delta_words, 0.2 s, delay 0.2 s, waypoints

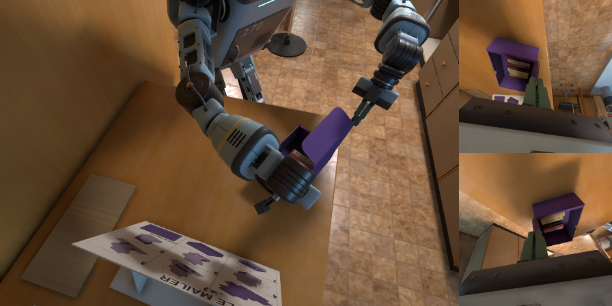R 179 611 311, 31 88 36, -72 -3 70, 3. L 393 604 542, -33 88 -34, 74 2 -67, 3. Base. Camera 1544, 1 82 57, 100 -1 0

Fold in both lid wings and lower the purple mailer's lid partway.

R left 4 down 1 away 5 tipnear 2 cw 4 tipright 2 close 2 L left 4 down 1 away 4 tipnear 2 ccw 2 tipright 2 close 3 B500500500
